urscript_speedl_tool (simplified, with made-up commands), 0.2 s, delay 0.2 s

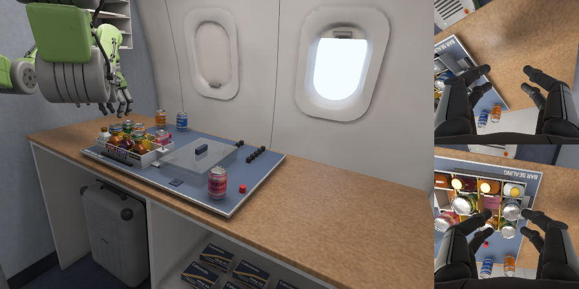R -365 265 918, 0 100 1, -92 0 39, 50, tips 18 -33 147, 18 33 146, -18 33 147, -18 -34 147. L -555 262 1046, 13 99 8, -56 0 83, 56, tips 18 36 147, 18 -36 147, -18 -35 147, -18 36 147. Base. Camera 435, 2 38 93, 100 -5 0

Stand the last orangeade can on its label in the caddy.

right: speedl(in_tool([0.026, -0.235, -0.011, -0.02, -0.06, -0.33]), a=5)
right: rq_move(154)
right: set_thumb([0.000, 0.000, 0.000])
right: set_index([0.000, 0.000, 0.000])
right: set_middle([0.000, 0.000, 0.000])
right: set_ring([0.000, 0.000, 0.000])
left: speedl(in_tool([-0.232, -0.059, 0.033, -0.03, 0.04, -0.34]), a=5)
left: rq_move(141)
left: set_thumb([0.000, 0.000, 0.000])
left: set_index([0.000, 0.000, 0.000])
left: set_middle([0.000, 0.000, 0.000])
left: set_ring([0.000, 0.000, 0.000])
set_base([0.000, 0.000, 0.00])
